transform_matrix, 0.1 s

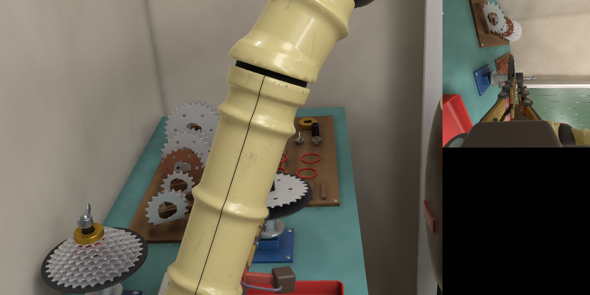R 489 120 113, -23 -97 -10, -2 -9 100, 5. Base. Camera 445 867 577, 9 -90 -43, -99 -4 -12
matrix: 0.973 -0.021 -0.230 0.489 -0.231 -0.094 -0.968 0.120 -0.001 0.995 -0.096 0.113; gripper: 0.005
base: 0.000 0.000 0.000

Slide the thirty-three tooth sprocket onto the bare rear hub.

matrix: 0.966 -0.056 -0.252 0.494 -0.257 -0.117 -0.959 0.140 0.025 0.992 -0.127 0.123; gripper: 0.008
